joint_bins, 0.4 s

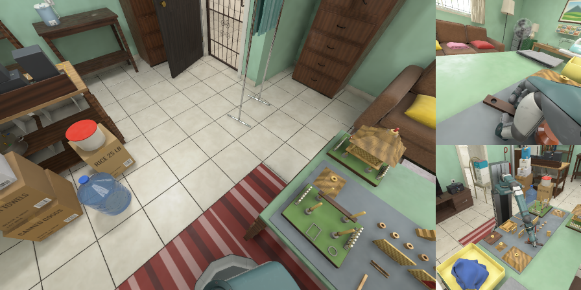R joints 9 80 46 8 42, 858 -91 6, 31 36 -88, 76 -66 0, 16, tips 17 25 106, 17 69 108, 6 44 74. Torso joints 655. Base. Head 72 54. Camera -37 242 803, 18 55 -81, 95 -32 0

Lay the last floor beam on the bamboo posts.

128 128 128 128 128 13 129 135 126 129 121 126 128 128 127 128 128 128 128 128 128
